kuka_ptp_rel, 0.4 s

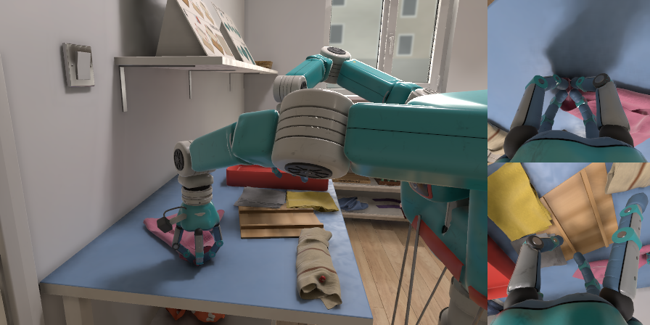R joints 112 70 -96 121 108 -75 42, 403 -218 129, 0 1 -100, 89 46 1, 27, tips 0 -20 123, 92 0 112, 0 20 123, -95 0 110. L joints 103 16 -103 49 -65 72 66, 576 33 9, 0 0 -100, 96 29 0, 10, tips 0 13 119, 10 0 118, 0 -11 117, -10 0 118. Torso joints 296. Base. Camera 405 646 371, 12 -96 -24, -99 -13 0

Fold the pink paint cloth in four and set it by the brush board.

R: PTP_REL {A1 -0.05, A2 -0.06, A3 -0.02, A4 -0.10, A5 0.00, A6 0.01, A7 -0.06}
L: PTP_REL {A1 -0.07, A2 -0.10, A3 0.01, A4 -0.23, A5 0.02, A6 0.05, A7 -0.13}
L: GRIP(18.2)
L: SET_thumb({thumb_x 0.0, thumb_y 1.1, thumb_z 1.5})
L: SET_index({index_x -0.6, index_y 0.0, index_z 1.3})
L: SET_middle({middle_x 0.0, middle_y 0.4, middle_z 1.4})
L: SET_ring({ring_x 0.4, ring_y 0.0, ring_z 1.3})
